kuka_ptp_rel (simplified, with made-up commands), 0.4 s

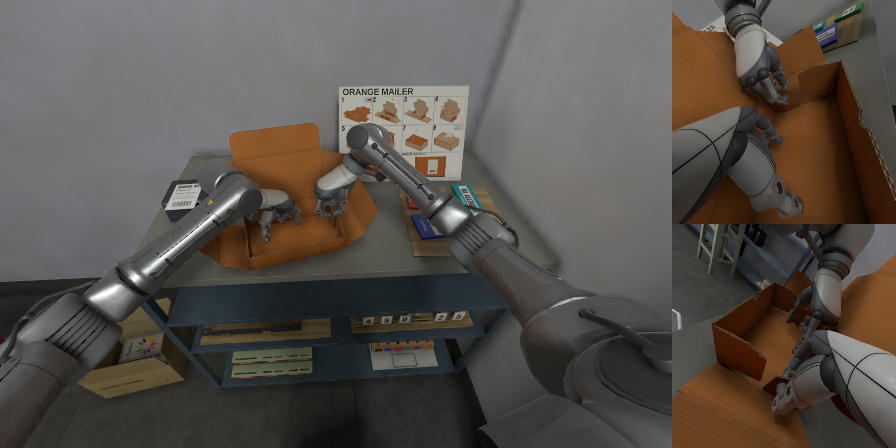R joints 47 35 -23 81 80 -89 -51, 696 -208 878, 0 0 -100, 7 100 1, 0, tips 19 44 121, 19 58 123, 7 49 68, -11 47 60. L joints 57 19 -48 85 57 -67 -3, 689 -69 872, 0 0 -100, -43 90 0, 56, tips 11 -2 134, 16 -100 135, 7 -47 80, -11 -43 72. Torso joints 706. Base. Head -19 44. Camera 134 -28 1409, 68 -23 -69, -32 -95 0

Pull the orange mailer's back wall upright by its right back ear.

L: PTP_REL {A1 0.80, A2 3.52, A3 5.75, A4 3.38, A5 12.03, A6 -3.60, A7 -5.41}
L: GRIP(33.0)
L: SET_thumb({thumb_x 3.8, thumb_y -13.3, thumb_z -10.6})
L: SET_index({index_x 0.3, index_y 14.5, index_z -10.8})
SET_base({forward 0.2, left 0.1, turn_left 0.05})
